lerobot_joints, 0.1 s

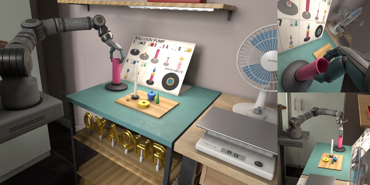R joints 128 -70 88 82 44 71 51, 550 -59 1038, 0 2 -100, 19 -98 -2, 39, tips 11 12 104, 17 64 105, 4 63 105. Torso joints 580. Base. Camera -267 -778 1300, 76 53 -38, 58 -81 5
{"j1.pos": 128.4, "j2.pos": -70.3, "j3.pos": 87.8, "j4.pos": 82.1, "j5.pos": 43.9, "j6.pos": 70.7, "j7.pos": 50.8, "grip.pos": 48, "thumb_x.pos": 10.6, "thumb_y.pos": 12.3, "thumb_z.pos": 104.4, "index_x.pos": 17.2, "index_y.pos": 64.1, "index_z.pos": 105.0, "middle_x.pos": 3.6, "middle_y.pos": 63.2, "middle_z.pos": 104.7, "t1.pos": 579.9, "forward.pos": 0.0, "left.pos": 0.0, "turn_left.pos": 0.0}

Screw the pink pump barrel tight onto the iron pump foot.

{"j1.pos": 144.0, "j2.pos": -72.3, "j3.pos": 93.2, "j4.pos": 57.1, "j5.pos": 36.7, "j6.pos": 96.1, "j7.pos": 85.7, "grip.pos": 30, "thumb_x.pos": 14.6, "thumb_y.pos": 35.4, "thumb_z.pos": 99.7, "index_x.pos": 16.8, "index_y.pos": 53.8, "index_z.pos": 103.2, "middle_x.pos": 4.1, "middle_y.pos": 57.1, "middle_z.pos": 103.0, "t1.pos": 579.4, "forward.pos": 0.0, "left.pos": -0.1, "turn_left.pos": 0.0}
